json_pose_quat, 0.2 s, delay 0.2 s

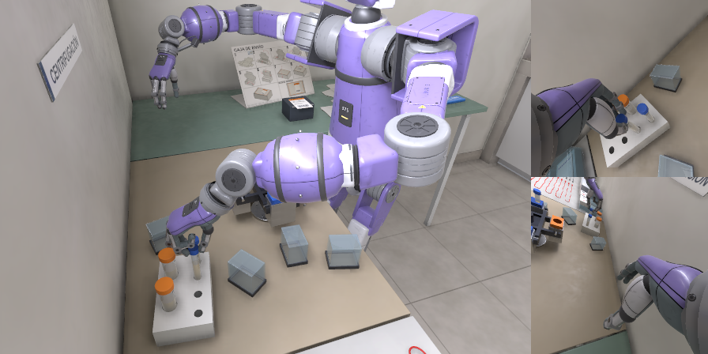R 409 -432 252, 0 0 -100, 76 64 0, 81, tips 15 -1 125, 24 95 126, 6 95 125, -10 40 66. L 583 119 144, 0 0 -100, -86 52 0, 15, tips 15 -31 124, 24 -60 125, 6 -61 125, -10 -41 64. Base. Camera 733 610 657, -46 -68 -56, -83 56 0
{"right": {"position": [0.409, -0.432, 0.252], "rotation": [0.000, -0.421, -0.907, 0.001], "gripper": 0.081, "thumb": [0.015, -0.001, 0.125], "index": [0.024, 0.095, 0.126], "middle": [0.006, 0.095, 0.125], "ring": [-0.010, 0.040, 0.066]}, "left": {"position": [0.583, 0.119, 0.144], "rotation": [0.001, -0.491, 0.871, 0.000], "gripper": 0.015, "thumb": [0.015, -0.031, 0.124], "index": [0.024, -0.060, 0.125], "middle": [0.006, -0.061, 0.125], "ring": [-0.010, -0.041, 0.064]}, "base": [0.000, 0.000, 0.000]}

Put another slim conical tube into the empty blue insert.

{"right": {"position": [0.409, -0.432, 0.253], "thumb": [0.015, -0.001, 0.124]}, "left": {"position": [0.571, 0.110, 0.235], "rotation": [-0.001, -0.468, 0.884, 0.002], "gripper": 0.000, "thumb": [0.016, -0.044, 0.120], "index": [0.023, -0.053, 0.123], "middle": [0.006, -0.054, 0.123], "ring": [-0.010, -0.041, 0.060]}}
